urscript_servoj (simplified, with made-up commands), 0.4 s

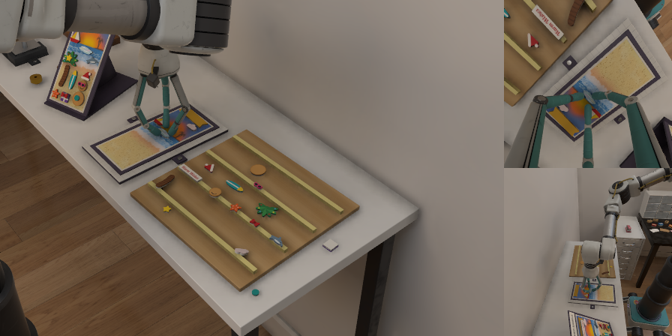R joints 67 -1 -110 79 70 -69 -25, 479 157 25, -1 -1 -100, -38 92 0, 19, tips 0 -16 199, 14 8 200, -14 8 200. Torso joints 530. Base. Camera -70 -912 925, 45 62 -65, 81 -59 0
servoj([1.1696, -0.0236, -1.9136, 1.3703, 1.2211, -1.1959, -0.4341])
rq_move(227)
set_thumb([0.000, -0.016, 0.199])
set_index([0.014, 0.008, 0.200])
set_middle([-0.014, 0.008, 0.200])
set_torso([0.530])
set_base([0.000, 0.000, 0.0000])

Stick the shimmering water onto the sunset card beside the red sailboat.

servoj([1.1865, -0.0133, -1.9019, 1.4004, 1.2277, -1.2136, -0.4242])
rq_move(226)
set_index([0.014, 0.008, 0.199])
